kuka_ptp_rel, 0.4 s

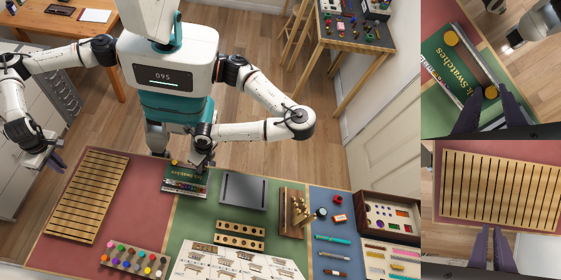R joints 84 67 -81 107 -92 94 -47, 433 -341 156, 0 0 -100, 100 -5 0, 10. L joints 104 45 -121 137 -98 69 -27, 294 171 84, 0 0 -100, -89 45 0, 33. Torso joints 385. Base. Camera 743 226 1032, -53 -4 -85, -16 99 5

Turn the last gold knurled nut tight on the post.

L: PTP_REL {A1 -2.07, A2 0.83, A3 2.12, A4 -0.12, A5 -0.40, A6 1.54, A7 47.61}
